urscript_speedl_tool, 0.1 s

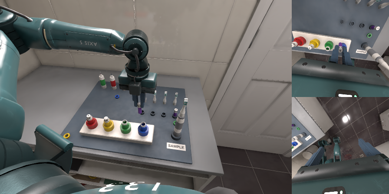R 413 145 107, 0 100 0, 88 0 -48, 110. L -23 338 340, 1 100 1, 98 0 -22, 13. Base. Head 29 42. Camera 486, 0 67 74, 100 0 0

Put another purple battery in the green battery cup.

speedl(in_tool([0.000, 0.000, 0.000, 0.00, 0.00, 0.00]), a=5) # right
rq_move(0) # right
speedl(in_tool([-0.114, -0.125, -0.031, -0.02, 0.04, -0.19]), a=5) # left
rq_move(254) # left
set_base([0.000, 0.000, 0.00])
set_head([0.00, 0.00])
